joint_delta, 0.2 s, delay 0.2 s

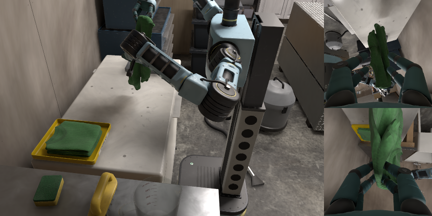R joints 134 47 -105 110 -38 43 56, 435 10 398, 20 80 -56, -98 12 -17, 0, tips 18 -6 132, 19 11 132, -19 9 133, -19 -7 132. L joints 118 87 -96 116 -38 72 20, 401 210 325, 14 -81 -57, 96 -4 28, 42, tips 19 29 131, 19 -29 131, -19 -30 131, -19 29 131. Torso joints 696. Base. Camera 193 1132 764, 10 -80 -59, -99 -13 1

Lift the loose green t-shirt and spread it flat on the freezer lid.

R533493498485489547513500t500531478i500457466m500458466r500541466 L422550442519605413407501t500500500i500500500m500500500r500500500 B500500500
